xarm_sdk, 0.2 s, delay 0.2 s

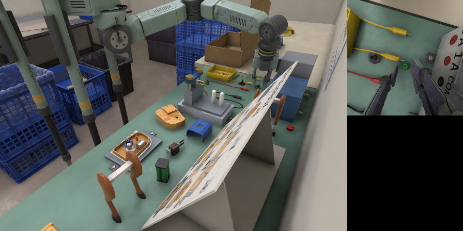R 813 96 29, 2 26 -97, 100 -7 0, 30. Base. Camera 675 -786 461, -22 78 -58, 97 25 -3
arm.set_servo_cartesian([812.7, 95.6, 29.4, 179.8, -14.9, 85.9])
arm.set_gripper_position(213)
base.move(0.0, 0.0, 0.0)

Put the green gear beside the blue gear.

arm.set_servo_cartesian([812.7, 95.5, 24.4, 179.7, -14.8, 85.9])
